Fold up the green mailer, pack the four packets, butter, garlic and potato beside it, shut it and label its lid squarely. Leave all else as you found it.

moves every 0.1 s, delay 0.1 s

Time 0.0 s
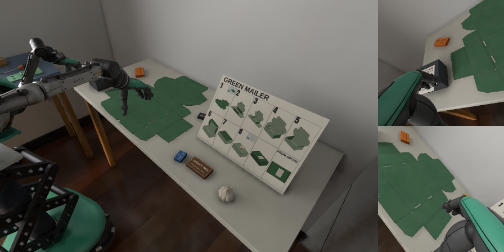C542 R450616411499600500543501590096t515488623i521606624m504606625r487607622l472604602e405556313 L359631487500600500457500410096t515512623i521394624m504394625r487393622l472396602e291644452

hold
R500496499e503505497 L500496500e503498495
R500489499e506508493 L500489499e506493488
R500484499e508504492 L500484499e508488483
R500487499e508500495 L500486499e507489482
Re506501498 L499495500e506496484
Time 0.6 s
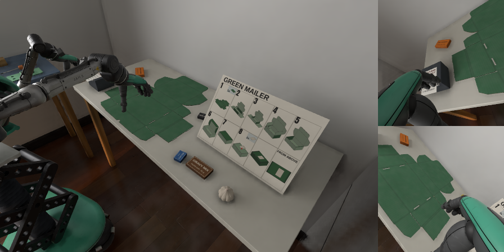C542 R450611411499600500543500590096t515488623i521606624m504606625r487607622l472604602e408557311 L360626487500600500457500410096t515512623i521394624m504394625r487393622l472396602e294640447

Le504501490
R500501502 L500502501
hold
L500499500
hold
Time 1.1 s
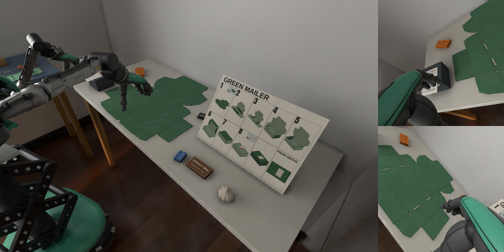C542 R450611411499600499543501590096t515488623i521606624m504606625r487607622l472604602e409558311 L359626487500600500457500410096t515512623i521394624m504394625r487393622l472396602e295640444

R500499500
R502499503
R504499507500499499500
R507499510501498498500e511510506
R510499514501498498500e515514508
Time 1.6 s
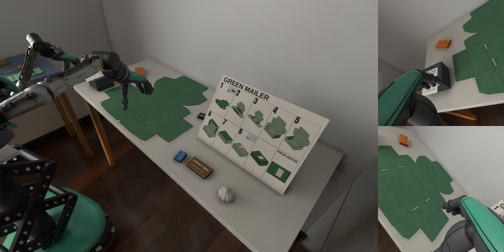C542 R452611414501600500542500591096t515488623i521606624m504606625r487607622l472604602e412560312 L359626487500600500457500410096t515512623i521394624m504394625r487393622l472396602e295640444

R511499518501498497500e519516513
R513498522501497497500e521517515
R514498525501497496500e522520518
R515499529502498496500e523522523
R515499533502498496500e524525528
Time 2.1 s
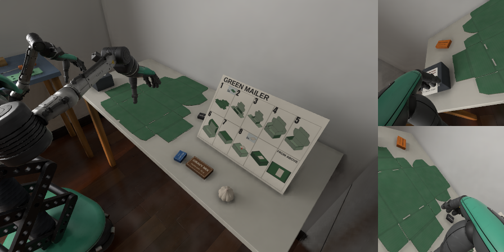C542 R459611426506600502537496593096t515488623i521606624m504606625r487607622l472604602e423570321 L359626487500600500457500410096t515512623i521394624m504394625r487393622l472396602e295640444

R515499537502498497500e523526530
R514500540503499497500e522527535
R512502542503500497500
R510503544
R507504546502501499500
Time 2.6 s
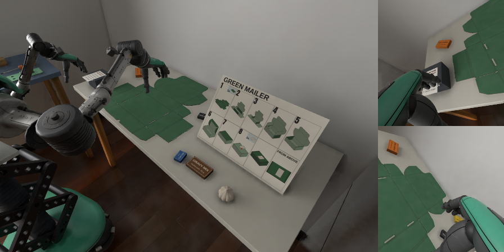C542 R466611447510599506535491593096t515488623i521606624m504606625r487607622l472604602e434585342 L359626487500600500457500410096t515512623i521394624m504394625r487393622l472396602e295640444

R503506548502502500500
R499508548501502500500
R494510547500502501500e499525552
R490512547500503502500e494526552
R485515546499503503500e490523551
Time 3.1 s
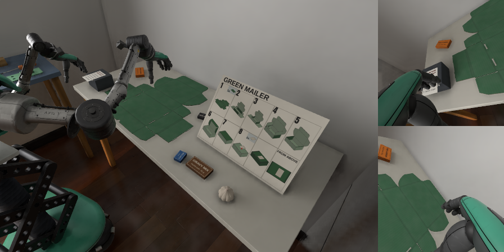C542 R464616472507600506539491592096t515488623i521606624m504606625r487607622l472604602e435599369 L359626487500600500457500410096t515512623i521394624m504394625r487393622l472396602e295640444

R481516544498502503500e486520550
R476516541497502503500e483517547
R473516537496502503500e480514544
R471516534496502503500e479512541
R469515531496501503500e478510537
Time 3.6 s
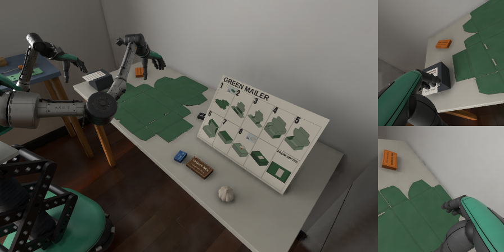C542 R451625493501600500543500590096t515488623i521606624m504606625r487607622l472604602e425607394 L359626487500600500457500410096t515512623i521394624m504394625r487393622l472396602e295640444

R469514527495500503500e478508532
R470512523495500503500e479505528
R472511519496500502500e481504523
R475509515497500501500e483503518
R480506511497500501500e486502514
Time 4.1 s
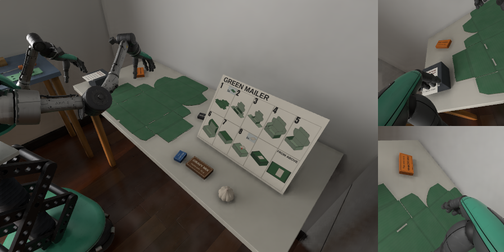C542 R436631504496600492543509590096t515488623i521606624m504606625r487607622l472604602e415609408 L359626487500600500457500410096t515512623i521394624m504394625r487393622l472396602e295640444

R485505507497500501500e489502511
R490504505
hold
hold
R500499499
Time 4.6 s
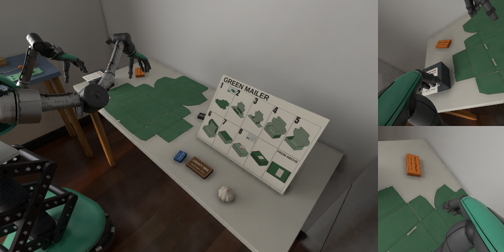C542 R431633506495599489543512590096t515488623i521606624m504606625r487607622l472604602e412610411 L359626487500600500457500410096t515512623i521394624m504394625r487393622l472396602e295640444

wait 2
B499498495
B497491482
B494483464
B491476449
B489472439
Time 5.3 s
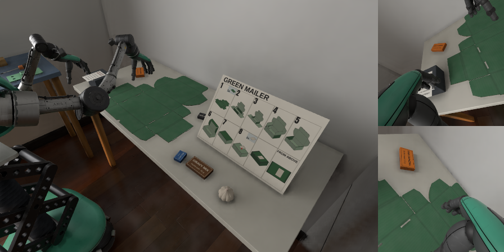C542 R444633494495599489549512586096t515488623i521606624m504606625r487607622l472604602e419610396 L370626480501600499450500413096t515512623i521394624m504394625r487393622l472396602e306640440

B488470435
B488472437
B489475444
B492481457
B496488474
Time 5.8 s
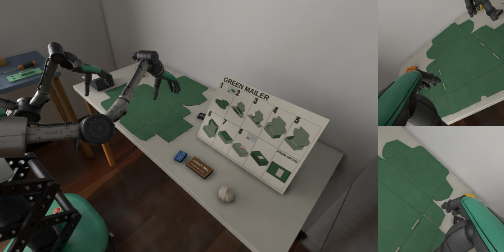C542 R477633449492599491567512574096t515488623i521606624m504606625r487607622l472604602e431610361 L402626451500600500433500426096t515512623i521394624m504394625r487393622l472396602e329640428

hold
hold
hold
hold
hold
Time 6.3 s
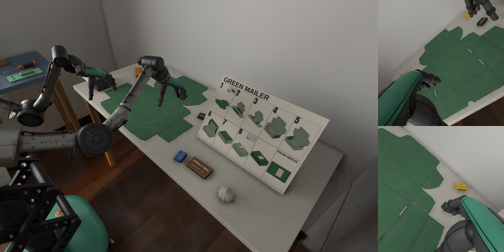C542 R480633443492599491569512572096t515488623i521606624m504606625r487607622l472604602e431610358 L406626448500600500431500428096t515512623i521394624m504394625r487393622l472396602e331640427

hold
hold
hold
R501501499 L499504532499500501500e489493531
R504503497 L498509564498500502500e477482561
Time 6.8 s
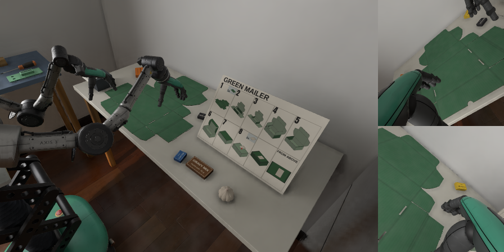C542 R480633443492599491569512572096t515488623i521606624m504606625r487607622l472604602e431610358 L406626448500600500430500428096t515512623i521394624m504394625r487393622l472396602e330639431

R505504498 L496510582497500502500e469473570
R504504499500501500500 L495510583497500502500e474472554
R504503498 L495509582497500502500e485475536
R505503496 L496509580497500502500
R505504496 L497510580498500501500
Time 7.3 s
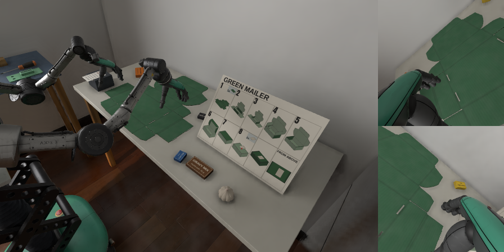C542 R482635442492599491569512571096t515488623i521606624m504606625r487607622l472604602e432611357 L404632489494600494430492429096t515512623i521394624m504394625r487393622l472396602e320626456

R505507498 L497512578498500501500
R508517502 L499521568499500501500
R512528505500501500500 L503531555500500501500
R516541508 L508544539
R518547510 L511548526
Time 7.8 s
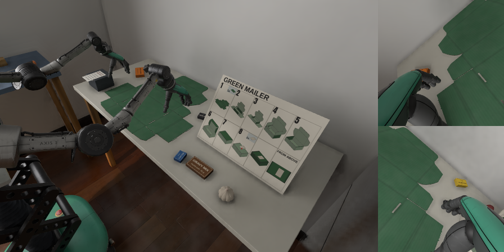C542 R487644443491599491570512571096t515488623i521606624m504606625r487607622l472604602e430611360 L404644523491599490430486430096t515512623i521394624m504394625r487393622l472396602e327611461

R512533507 L508533514
L503512506
R500499500
hold
R500500500500500500500
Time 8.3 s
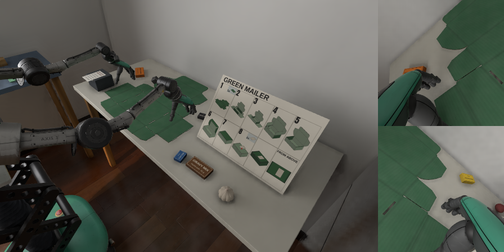C542 R491655445492599491570512571096t515488623i521606624m504606625r487607622l472604602e428610364 L406655528491599491430487429096t515512623i521394624m504394625r487393622l472396602e330609460

hold
L501500500
hold
L501499499
hold
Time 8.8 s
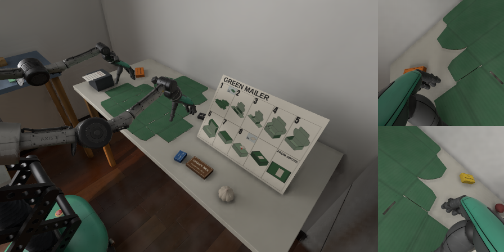C542 R491655445491599491570512571096t515488623i521606624m504606625r487607622l472604602e428610364 L407655529491599491430488429096t515512623i521394624m504394625r487393622l472396602e330608460

hold
hold
Lm500501500
Li498500500m500515500r500508501l500502501
Li496500500m500547485r500538496l502520507
Li495500500m501555465r502563471l505551498
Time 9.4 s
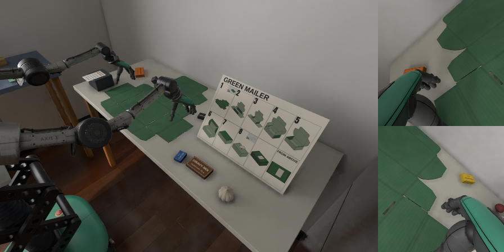C542 R491655445492599491570512571096t515488623i521606624m504606625r487607622l472604602e428610364 L407655528491599491430488429092t515512623i519394624m504416623r487408623l472402605e330608460

Lm502540454r502552450l507561471
Li498500500m502517465r502525452l505540452
Lr501504474l502513463
Ll500499486
Ll501500498
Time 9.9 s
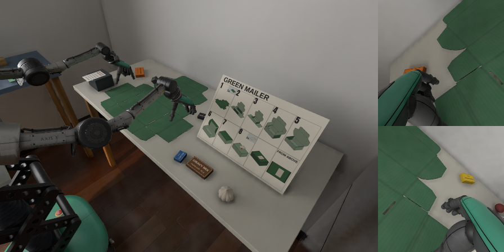C542 R491655445492599491570512571096t515488623i521606624m504606625r487607622l472604602e428610364 L407655528491599491430488429072t515512623i515394624m506457575r490460567l479461563e330608460

Rm500499500 Lr500500499l501500498
Ri498500500m500485500r500492501l500499501
Ri496500500m500453485r500462496l502480507 Ll500500498
Ri495500500m501445465r502437471l505448498
Rm502460454r502448450l507438471 Ll500500499
Ri498500500m502483465r502475452l505460452
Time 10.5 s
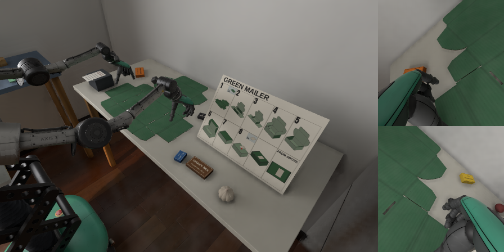C542 R491655445492599491570512571073t515488623i516604624m505548591r489544593l477551599e428610364 L407655528491599491430488429072t515512623i515394624m506457575r490460567l479461560e330608460

Rr501496474l502488464
Rl500501483
hold
R498507501r500500499 L501507498
R496520503l500500499 L504521495
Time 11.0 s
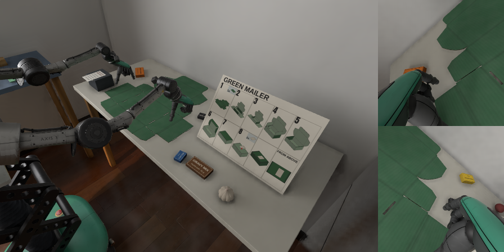C542 R491656445492599491570512571072t515488623i515606624m506543575r490540567l478539561e428610364 L407656528491599492430488429072t515512623i515394624m506457575r490460566l479461560e330609460

R495528504 L504529494
R498525502 L503526497
R500517500 L501516499
L499509499
hold
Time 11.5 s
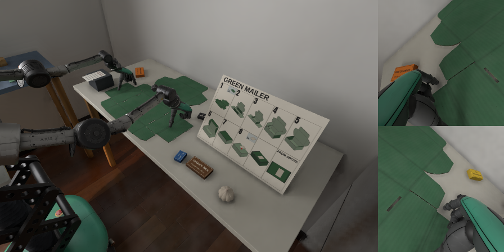C542 R490666446492599492570511571072t515488623i515606623m506543575r490540567l478539560e426612366 L408665527492599493430490429072t515512623i514394623m506457575r490460566l479461560e332610458

hold
hold
R495502497 L495504495i502500500
R490501493 L491501489i502499500
R486500489i501497501 L487500485
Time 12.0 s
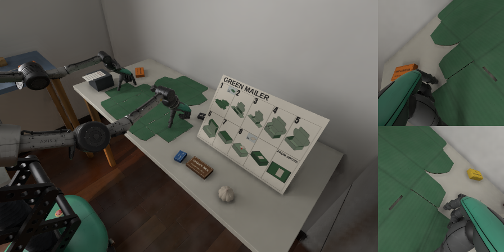C542 R488666445492599492570511571073t515488623i515609623m506543575r490540567l478539560e427616362 L407665525493599493430490429073t515512623i515391622m506457575r490460566l479461560e328616458

R483500484 L483500482i502504502
R478500477i501496502 L477500477i501505502
R473501472i500496502 L472500472i500505502
R469501469e499520458 L469501469i500505502
R468500468 L469501469i500505502
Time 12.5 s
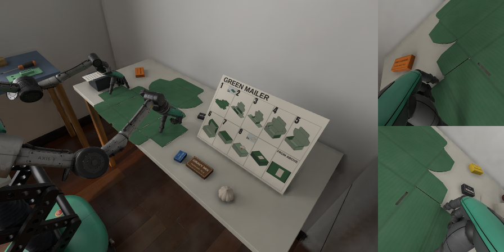C542 R476666433493599492570511571072t515488623i515606623m506543575r490540567l478539560e427628344 L396665513492599493430489429072t515512623i516393623m506457575r490460566l479461560e312631455

R469501469i500496501 L469501469
R471501471i500497501 L470501470i500504501e466517493
R476501476 L475501475i499503501
R481501481 L481501481
R489501489 L490501489
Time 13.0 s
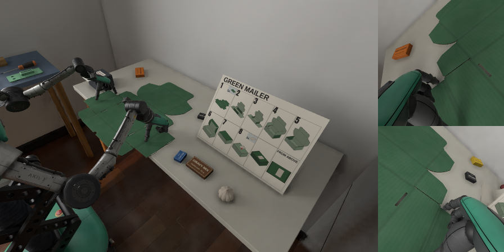C542 R463666420492599493570511571071t515488623i515605624m506543575r490540567l478539560e424633327 L382665499492599492430489429072t515512623i515395624m506457575r490460566l479461560e296640451

hold
hold
hold
R506501508493500494500 L507501505505500507500i500502501
R511501515487500489500 L515501509511500512500
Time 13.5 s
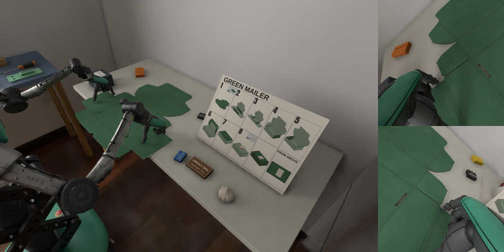C542 R463665420495599489570511570070t515488623i515603624m506543575r490540567l478539560e425633328 L382664499489599495431488429070t515512623i515397625m506457575r490460566l479461560e297639451

R508503517490500492500 L517502507508500509500
R501504513497500499500i500501499 L514504501501500502500i501498499
R495504509503500504500i501502499 L510504495496500497500i501496499
R494503507506499507500i502502499 L508503493493500495500i502495499
R495501506507499508500i503500500 L506501494492500493500i503495499
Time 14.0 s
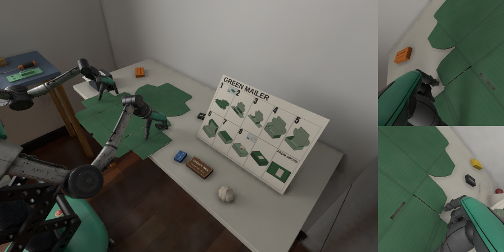C542 R464665426498599486571511570071t515488623i513605623m506543575r490540567l478539560e425632335 L389665500486599498432488428071t515512623i513396624m506457575r490460566l479461560e304638452

R496499504507500509500i504498501 L503499496491501492500
R497496502509499510500i505496502 L502496497490501491500i505497500
R497492501510498510500i506494503 L501492498490501491500i506498500
R497488501509498509500i507493503 L501489497491502491500i507500501
R500486500506500507500i502498501 L499487500493501493500i501500500
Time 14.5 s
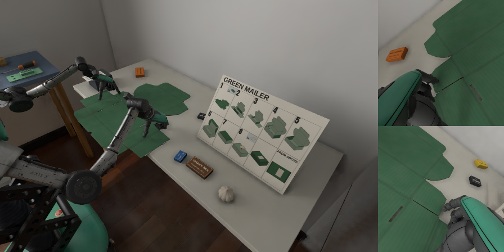C542 R462663427482598501569512572068t515488623i517599625m506543575r490540567l478539560e424633332 L390662498501598482430488430072t515512623i517394624m506457575r490460566l479461560e302639451

R498486502501500501500i498505499 L502485498499500498500i498500500
R495485505497500495500i497507498 L505484495505500504500
R492485507493500491500 L507484492509500508500
R490485508491499489500 L509485491511500509500
R488487511495498491500 L511488488509502505500
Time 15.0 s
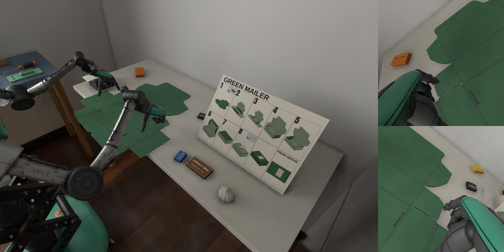C542 R460655429491599494569510571071t515488623i515605624m506543575r490540567l478539560e426631337 L392654496494599491430490429072t515512623i515394624m506457575r490460566l479461560e306636452

R486490514500494496500 L514491486504506500500
R482495518502486499500 L518495482500514498500
R479500523503479501500 L523499479499521497500
R480509524502476502500 L524509480498524498500
R483518522502476502500 L522519483498524498500
